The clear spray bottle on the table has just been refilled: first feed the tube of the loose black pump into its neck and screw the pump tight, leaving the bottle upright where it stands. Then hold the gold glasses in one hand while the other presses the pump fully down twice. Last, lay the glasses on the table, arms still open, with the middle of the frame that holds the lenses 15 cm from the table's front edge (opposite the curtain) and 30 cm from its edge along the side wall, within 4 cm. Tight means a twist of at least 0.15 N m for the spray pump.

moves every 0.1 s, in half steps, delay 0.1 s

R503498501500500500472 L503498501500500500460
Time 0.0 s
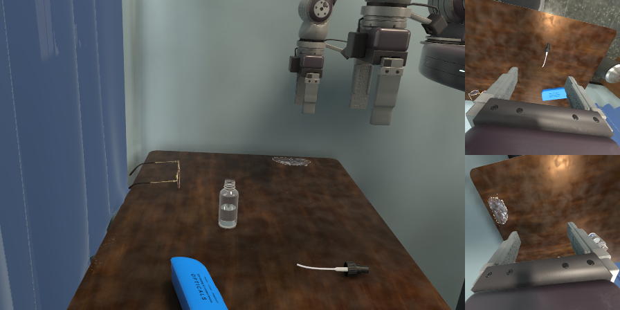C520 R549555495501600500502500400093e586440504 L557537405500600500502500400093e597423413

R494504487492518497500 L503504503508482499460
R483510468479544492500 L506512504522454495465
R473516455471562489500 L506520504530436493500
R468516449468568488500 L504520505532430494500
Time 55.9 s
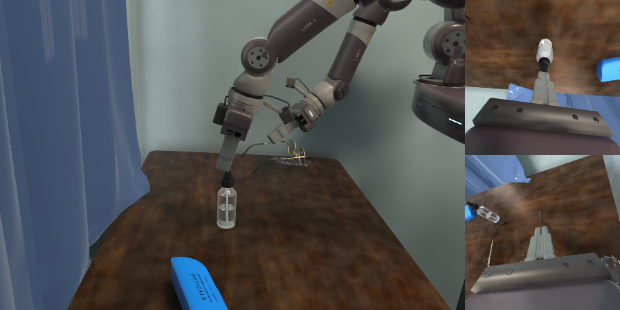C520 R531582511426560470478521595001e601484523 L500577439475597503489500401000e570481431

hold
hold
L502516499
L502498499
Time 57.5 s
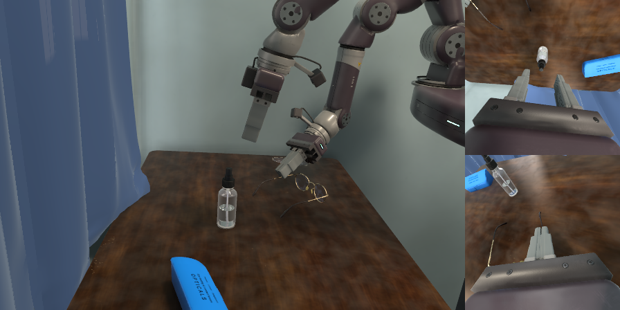C520 R537598489434557451451516585001e590498517 L512558437476597503489500401050e583462429

hold
hold
hold
hold
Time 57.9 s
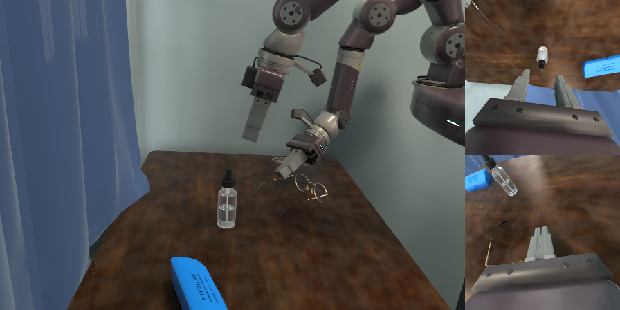C520 R537598489434557451451516585001e590498517 L512558437476597503489500401050e583462429

hold
hold
hold
R502500499500500500519
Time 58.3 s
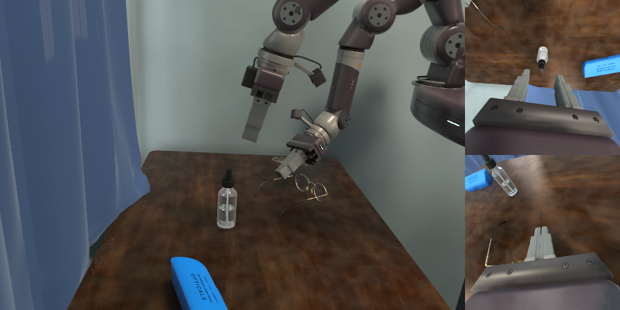C520 R537598489434557451451517586001e590498517 L512558437476597503489500401050e583462429

hold
hold
hold
R504484505
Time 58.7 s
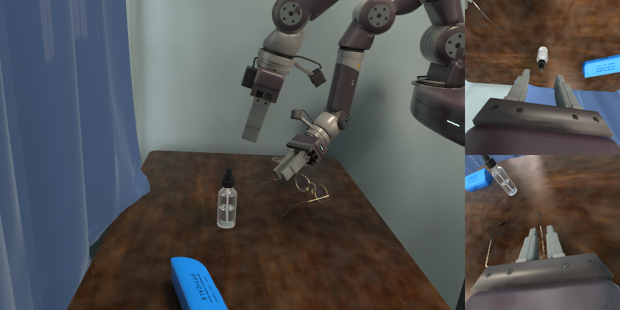C520 R537598489434557451451517585020e590498517 L512558437476597503489500401050e583462429

R510460513
R523442518500500500530
R539434518 L503498501
R554432517
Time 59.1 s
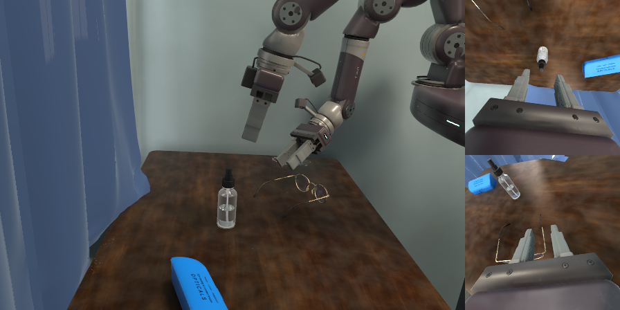C520 R541588492434557451451516586050e595487520 L512558437476597503489500401050e583462429

R567432518
R560446512
R531474506
R509494500500498500500
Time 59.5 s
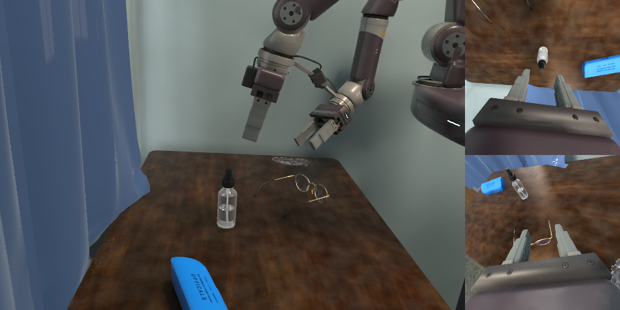C520 R552577495434557451451516586050e604477522 L512558437476597503489500401050e583462429

hold
R502498499
hold
hold
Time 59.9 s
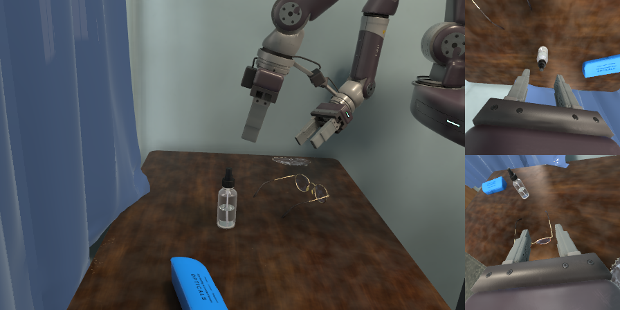C520 R552577495434557451451516585050e604477522 L512558437476597503489500401050e583462429

hold
hold
hold
hold
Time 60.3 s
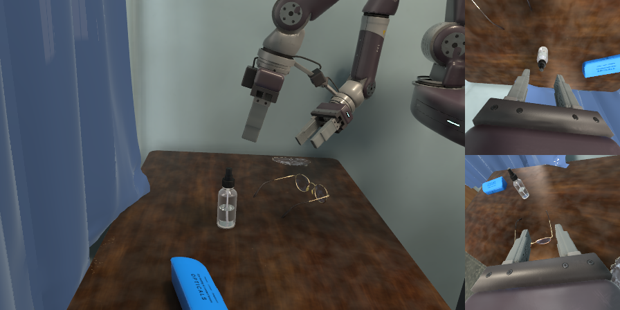C520 R552577495434557451451516585050e604477522 L512558437476597503489500401050e583462429

hold
hold
hold
hold
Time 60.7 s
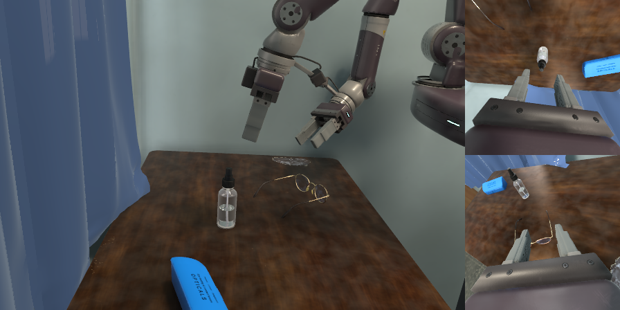C520 R552577495434557451450516585050e604477522 L512558437476597503489500401050e583462429

hold
hold
hold
hold
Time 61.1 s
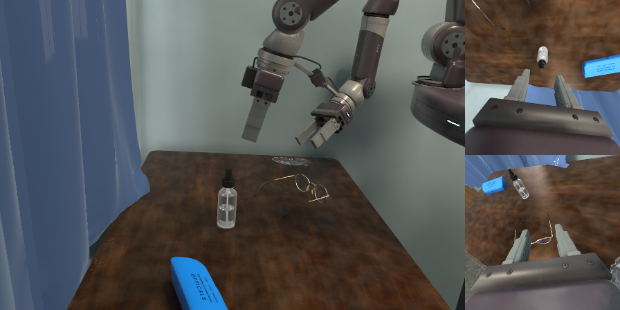C520 R552577495434557451450516585050e604477522 L512558437476597503489500401050e583462429

done
